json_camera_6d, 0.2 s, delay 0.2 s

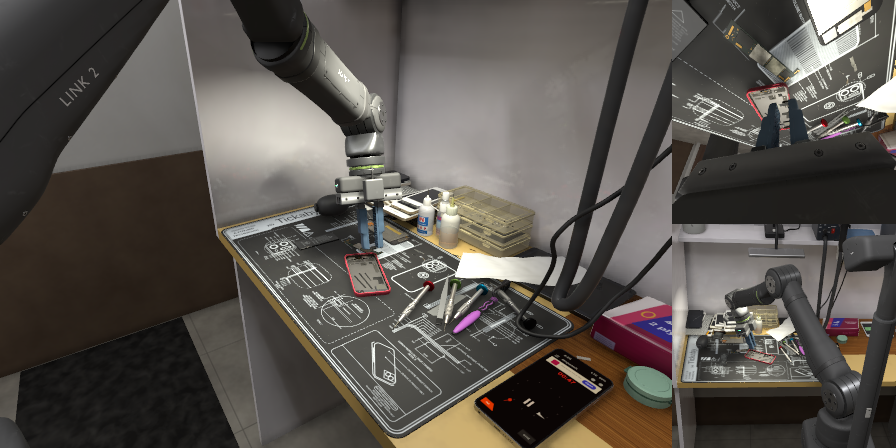R 66 32 739, 9 99 11, 98 -10 18, 15. Camera 394, -2 -90 -44
{"arm": {"position": [0.066, 0.032, 0.739], "rotation": [-0.188, -0.089, 0.978, 0.978, -0.103, 0.179], "gripper": 0.015}}

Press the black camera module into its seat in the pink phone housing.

{"arm": {"position": [0.062, 0.038, 0.749], "rotation": [-0.115, -0.100, 0.988, 0.992, -0.068, 0.108], "gripper": 0.000}}
